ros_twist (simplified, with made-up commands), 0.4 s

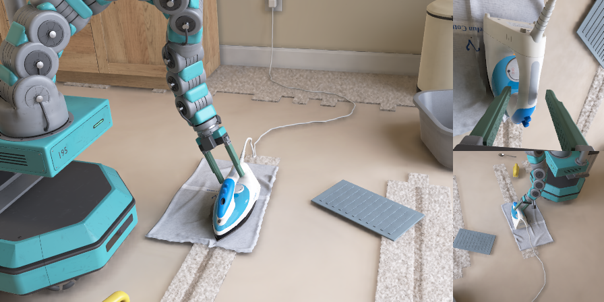R 447 266 123, 45 -12 -88, 89 0 45, 57. Camera 864 -912 885, -30 83 -48, 95 31 -5

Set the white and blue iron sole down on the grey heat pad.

twist: {linear: {x: 0.022, y: -0.009, z: -0.054}, angular: {x: 0.01, y: 0.00, z: 0.00}}
gripper: {position: 0.016}
